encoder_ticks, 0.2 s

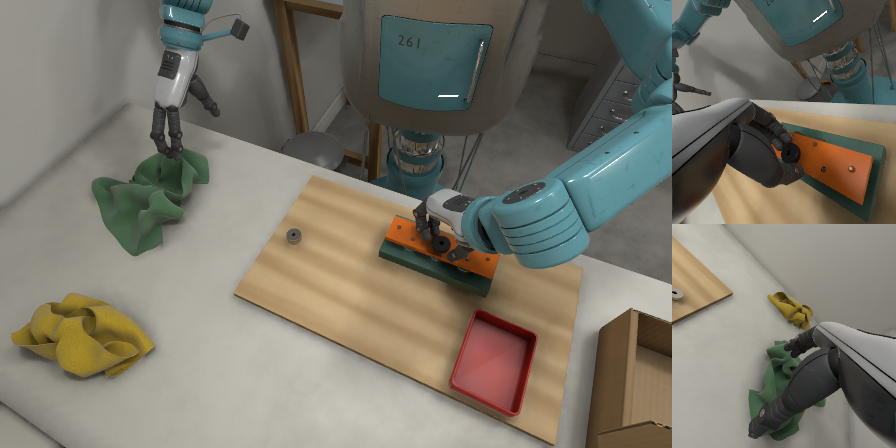R joints 46 94 -33 137 63 -70 61, 420 -373 129, 0 0 -100, 98 -18 0, 96, tips 15 -12 123, 21 106 124, 4 106 125. L joints 99 18 -95 60 129 -88 -95, 517 79 81, 0 -1 -100, 70 72 -1, 32, tips 15 -23 124, 21 -70 125, 4 -70 125. Torso joints 265. Base. Camera 851 29 592, -53 -19 -83, -27 96 -5
2572,3117,1667,3602,2763,1256,2737,96,15,-12,123,21,106,124,4,106,125,3169,2257,973,2730,3519,1050,965,32,15,-23,124,21,-70,125,4,-70,125,265,0,0,2048

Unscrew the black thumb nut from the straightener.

2572,3118,1666,3602,2762,1257,2738,96,15,-12,123,21,106,124,4,106,125,3174,2120,948,2545,3483,856,679,32,15,-23,124,21,-70,125,4,-70,125,265,0,0,2048
